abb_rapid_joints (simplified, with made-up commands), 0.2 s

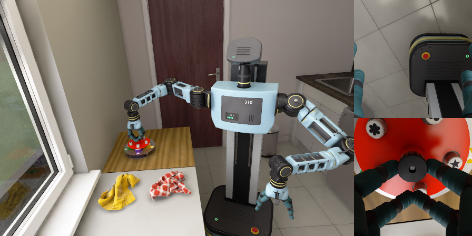R joints 86 128 -94 106 91 -82 -127, 192 -607 812, 0 0 -100, -26 96 1, 22, tips 18 -20 130, 19 19 131, -19 5 125, -19 -5 125. L joints 42 53 -60 118 -119 93 -33, 390 197 718, 0 0 -100, 0 -100 0, 112, tips 19 66 131, 19 -66 131, -19 -66 131, -19 66 131. Torso joints 580. Base. Camera 1167 157 1493, -82 -40 -42, -41 91 -8
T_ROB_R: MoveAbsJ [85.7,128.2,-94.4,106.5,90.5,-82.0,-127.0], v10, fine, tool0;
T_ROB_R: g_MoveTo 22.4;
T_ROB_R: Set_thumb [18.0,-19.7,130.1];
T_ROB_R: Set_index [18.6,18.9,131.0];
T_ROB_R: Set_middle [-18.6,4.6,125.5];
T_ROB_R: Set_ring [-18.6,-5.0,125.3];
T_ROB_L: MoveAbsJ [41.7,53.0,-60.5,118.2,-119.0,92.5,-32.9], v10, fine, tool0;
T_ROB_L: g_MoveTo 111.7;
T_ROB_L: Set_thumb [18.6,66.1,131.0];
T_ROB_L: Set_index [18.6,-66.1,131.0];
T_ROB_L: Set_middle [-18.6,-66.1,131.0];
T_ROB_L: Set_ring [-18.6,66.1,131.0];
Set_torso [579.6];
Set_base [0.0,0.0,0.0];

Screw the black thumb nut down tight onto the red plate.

T_ROB_R: MoveAbsJ [85.1,127.2,-94.3,103.5,90.9,-81.4,-91.6], v60, fine, tool0;
T_ROB_R: g_MoveTo 7.4;
T_ROB_R: Set_thumb [18.2,11.7,114.6];
T_ROB_R: Set_index [18.6,-25.1,101.0];
T_ROB_R: Set_middle [-18.6,-21.9,105.8];
T_ROB_R: Set_ring [-18.6,21.2,105.5];
T_ROB_L: MoveAbsJ [41.9,53.0,-60.3,118.4,-118.8,92.9,-32.7], v10, fine, tool0;
Set_torso [577.2];
Set_base [-0.1,0.0,0.0];
